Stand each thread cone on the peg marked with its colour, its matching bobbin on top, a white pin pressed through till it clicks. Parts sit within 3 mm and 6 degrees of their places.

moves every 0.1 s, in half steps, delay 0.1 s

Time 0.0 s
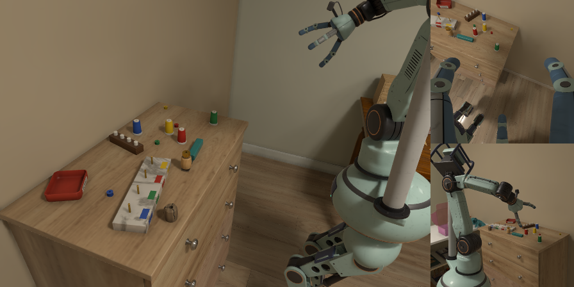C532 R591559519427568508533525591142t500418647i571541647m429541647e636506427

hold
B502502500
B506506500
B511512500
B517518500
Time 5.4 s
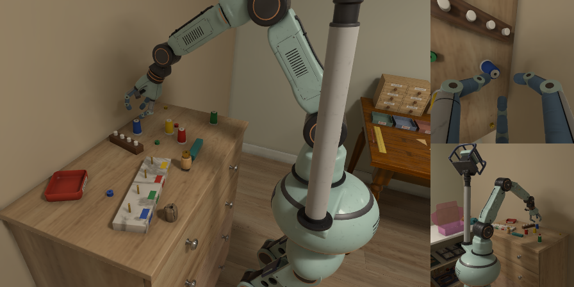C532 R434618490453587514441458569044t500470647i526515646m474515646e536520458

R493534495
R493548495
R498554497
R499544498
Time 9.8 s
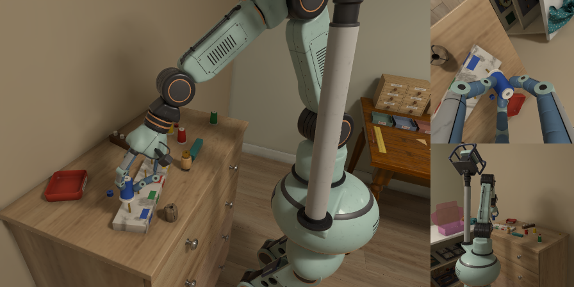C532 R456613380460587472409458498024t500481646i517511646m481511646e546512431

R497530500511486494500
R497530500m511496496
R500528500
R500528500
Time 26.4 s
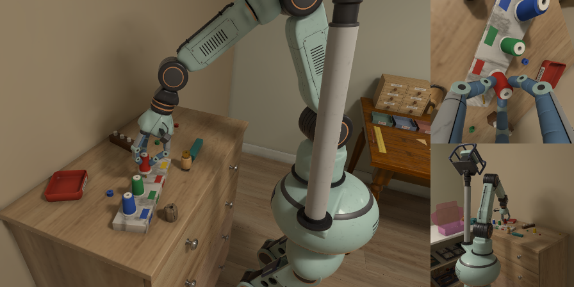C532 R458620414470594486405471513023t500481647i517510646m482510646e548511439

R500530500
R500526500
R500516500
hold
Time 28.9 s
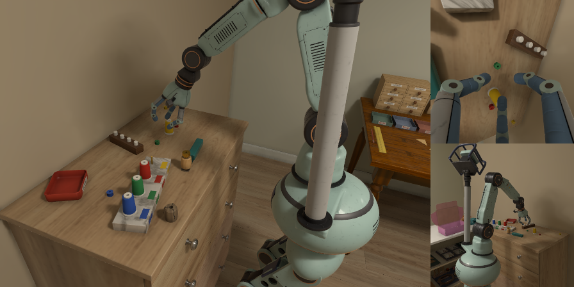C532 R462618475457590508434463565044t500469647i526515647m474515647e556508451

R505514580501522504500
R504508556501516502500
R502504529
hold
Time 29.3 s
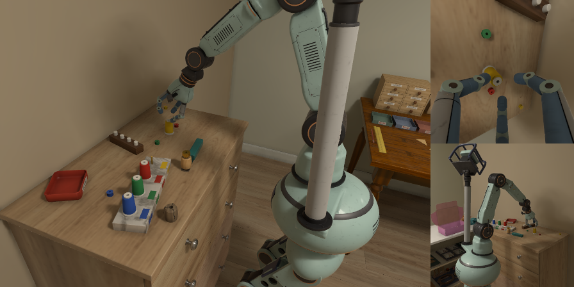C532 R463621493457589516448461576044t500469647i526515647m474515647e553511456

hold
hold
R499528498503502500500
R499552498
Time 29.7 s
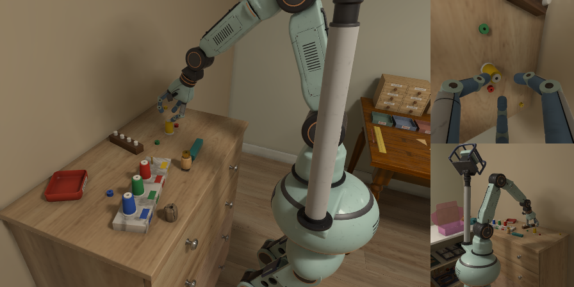C532 R463621494457589517448460575044t500469647i526515647m474515647e552511456

R499554498500500500500
R500538500t500507500i494497500m505497500
R500522500t500513500i489494500m510494500
Rt500513500i489494500m510494500
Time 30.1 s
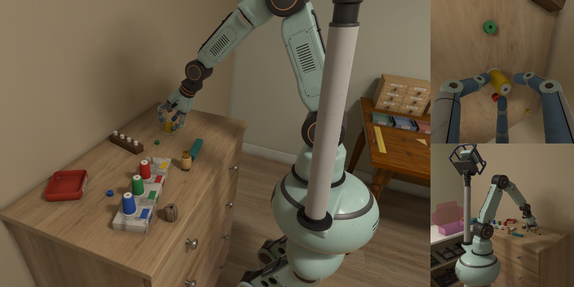C532 R463631494457589518448460576042t500471647i526515647m474515647e547514458

R502502499t500506500i490494500m510494500
Rt500502499i498498499m501499499
Rt500506497i493495496m506497497
Rt500511495i487492492m511494493
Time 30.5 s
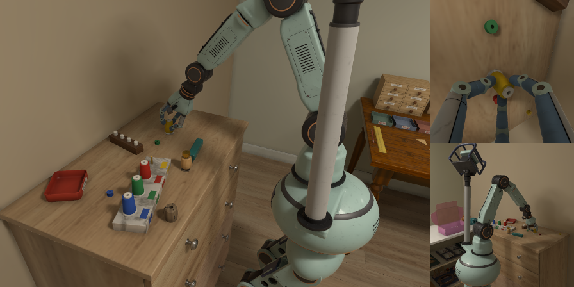C532 R463632493457589518448460576026t500479648i519511649m481511648e547514458

R500498500t500513494i485491491m515492492
R500478497502496499500m514492493
R500456487503492500500i487492493
R497452454503484500500
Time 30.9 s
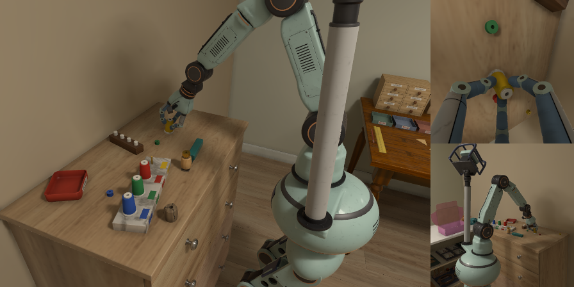C532 R463630493457589518447460575023t500481647i517510646m482510646e548513458

R495460420502478499500
R493468405499474498500
R493474401498474501500
R493478398498474501500
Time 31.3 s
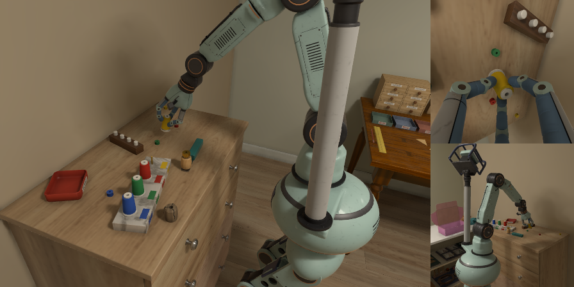C532 R463621479455589512437459566023t500481647i517510646m482510646e555509452

R493482398499474498500
R491484399499474498500
R492484397497472500500
R493484398497472500500
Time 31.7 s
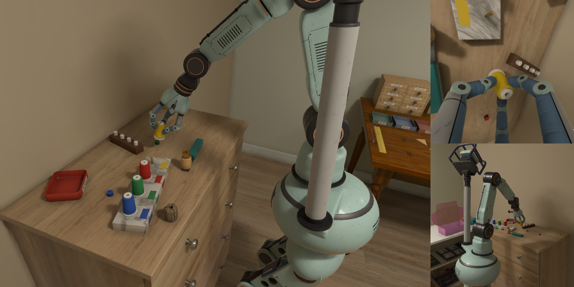C532 R461617456454589503425459552023t500481647i517510646m482510646e558507447

R494484403497474500500
R493488421498480501500
R495492443498486501500
R499496470497492500500
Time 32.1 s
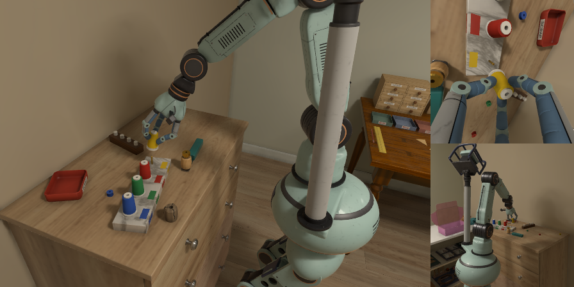C532 R460614435454589494417459538023t500481647i517510646m482510646e559507444

hold
hold
R498500501
R497502500500498500500i488493495
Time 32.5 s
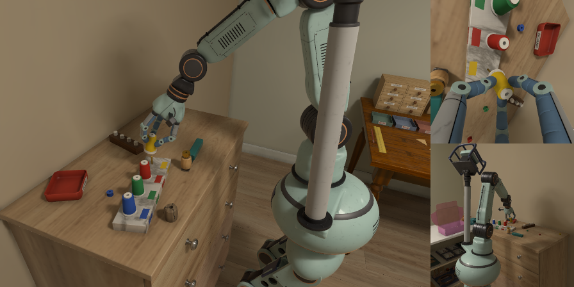C532 R460613432454589492415460535023t500481647i517510646m482510646e559507444

R497508500503492490500
R496514501505488481500
R496520501505490483500
R497524500504494489500
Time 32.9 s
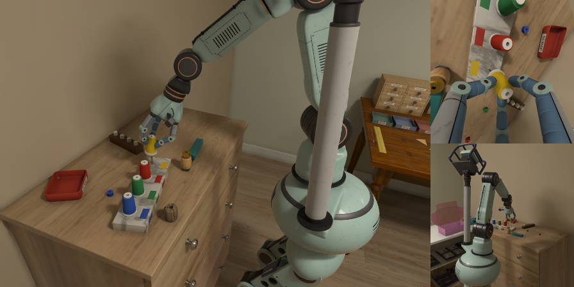C532 R459615432461592491411465530023t500481647i517510646m482510646e555508444

R500524500
R500524500
R500524500
R500524500
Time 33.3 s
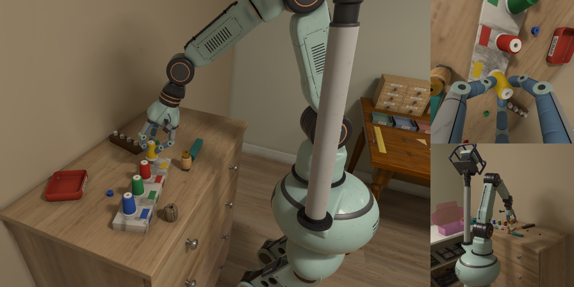C532 R459620432466594492409469527023t500481647i517510647m482510646e551510443

R500524500
R500520500
R500512500
hold
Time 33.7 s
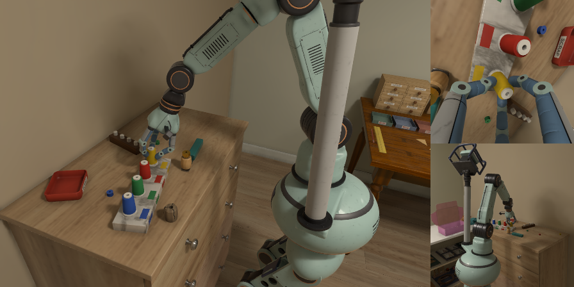C532 R459625432466594492409469527023t500481647i517510647m482510646e548511443

hold
R500500500t500506498i493496497m507496497
Rt500499500i499500500m500499500
R500498500t500498500i502501500m498501500
R498494501t500496500i504502500m497502500
R498478501t500490500i509505500m492505500
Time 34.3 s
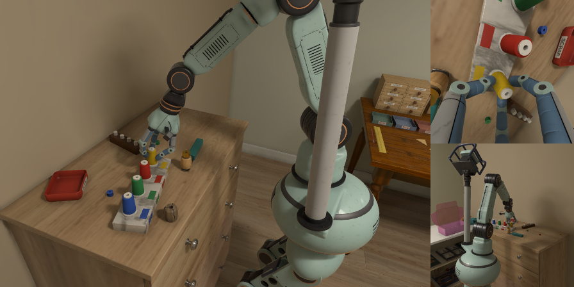C532 R459625432466594492409469527028t500478647i519512647m480511647e548511443

R498458501m492505500
R500434510500500497500i505503500m495503500
R500420526502500493500t500506500i496497500m505498500
R495438558501500492500t500506500i495497500m505498500
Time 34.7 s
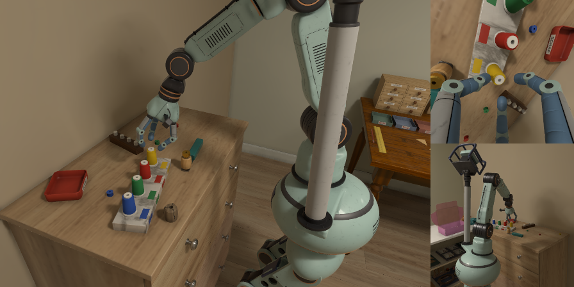C532 R459612434468594493408471527043t500471647i525515647m474515647e554508444

R491470584501500492500t500506500m505498500
R491500597503500490500m502499500
R492516602504500492500t500505498i495497498m505497498
R492522602502500493500t500502500i498498500m503498500
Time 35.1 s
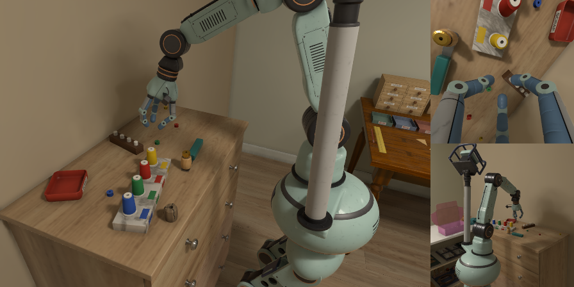C532 R457609452474596493407476527032t500477647i521512647m478513647e553509447

R492524602502500493500t500505498i495497498m505497498
R492524602504500492500t500507497i491495496m508495496
R492524602504500492500t500499501i500500501m499500501
R492524599504502492500t500496502i503502502
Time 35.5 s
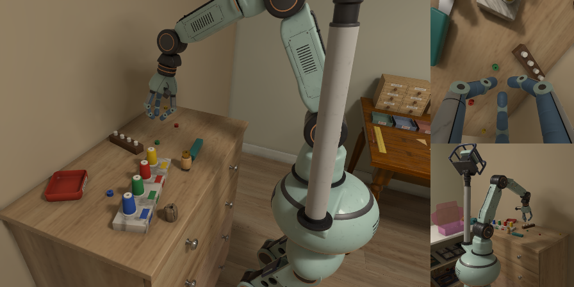C532 R456614474479598494405482526017t500483644i514508644m485509644e545514454

R492524602504502492500t500495502
R492524602504500492500m498501501
R492524602504500492500
R492522599503500495500
